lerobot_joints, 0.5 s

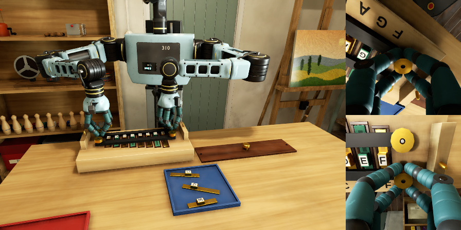R joints 77 49 -79 112 82 -95 137, 439 -169 82, 0 0 -100, 26 -96 0, 1, tips 19 -8 132, 19 9 132, -19 10 131, -19 -9 132. L joints 84 37 -88 121 -95 91 -136, 368 77 82, 0 0 -100, -77 64 0, 0, tips 19 7 132, 19 -9 132, -19 -9 132, -19 9 132. Torso joints 635. Base. Camera 1091 152 442, -91 -8 -40, -9 100 1
{"right_j1.pos": 77.0, "right_j2.pos": 48.5, "right_j3.pos": -78.6, "right_j4.pos": 111.7, "right_j5.pos": 82.3, "right_j6.pos": -94.6, "right_j7.pos": 136.6, "right_grip.pos": 1, "right_thumb_x.pos": 18.9, "right_thumb_y.pos": -8.3, "right_thumb_z.pos": 131.7, "right_index_x.pos": 18.6, "right_index_y.pos": 8.8, "right_index_z.pos": 131.6, "right_middle_x.pos": -18.6, "right_middle_y.pos": 9.9, "right_middle_z.pos": 131.0, "right_ring_x.pos": -18.6, "right_ring_y.pos": -9.2, "right_ring_z.pos": 131.7, "left_j1.pos": 84.3, "left_j2.pos": 36.6, "left_j3.pos": -88.2, "left_j4.pos": 121.0, "left_j5.pos": -95.1, "left_j6.pos": 91.1, "left_j7.pos": -135.6, "left_grip.pos": 0, "left_thumb_x.pos": 18.6, "left_thumb_y.pos": 7.1, "left_thumb_z.pos": 132.0, "left_index_x.pos": 18.6, "left_index_y.pos": -8.7, "left_index_z.pos": 132.0, "left_middle_x.pos": -18.6, "left_middle_y.pos": -8.9, "left_middle_z.pos": 131.9, "left_ring_x.pos": -18.6, "left_ring_y.pos": 8.9, "left_ring_z.pos": 132.1, "t1.pos": 635.1, "forward.pos": 0.0, "left.pos": 0.0, "turn_left.pos": 0.0}

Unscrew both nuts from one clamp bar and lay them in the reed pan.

{"right_j1.pos": 78.9, "right_j2.pos": 48.7, "right_j3.pos": -81.3, "right_j4.pos": 111.6, "right_j5.pos": 83.1, "right_j6.pos": -93.0, "right_j7.pos": 79.6, "right_grip.pos": 0, "right_thumb_x.pos": 18.1, "right_thumb_y.pos": 9.8, "right_thumb_z.pos": 122.2, "right_index_x.pos": 18.6, "right_index_y.pos": -16.5, "right_index_z.pos": 116.5, "right_middle_x.pos": -18.6, "right_middle_y.pos": -13.5, "right_middle_z.pos": 118.1, "right_ring_x.pos": -18.6, "right_ring_y.pos": 15.0, "right_ring_z.pos": 118.0, "left_j1.pos": 83.0, "left_j2.pos": 36.9, "left_j3.pos": -87.5, "left_j4.pos": 120.9, "left_j5.pos": -95.7, "left_j6.pos": 91.3, "left_j7.pos": -78.6, "left_grip.pos": 0, "left_thumb_x.pos": 18.8, "left_thumb_y.pos": -9.3, "left_thumb_z.pos": 122.1, "left_index_x.pos": 18.6, "left_index_y.pos": 16.6, "left_index_z.pos": 116.3, "left_middle_x.pos": -18.6, "left_middle_y.pos": 16.2, "left_middle_z.pos": 116.1, "left_ring_x.pos": -18.6, "left_ring_y.pos": -17.6, "left_ring_z.pos": 115.7, "t1.pos": 637.4, "forward.pos": 0.0, "left.pos": 0.0, "turn_left.pos": 0.0}
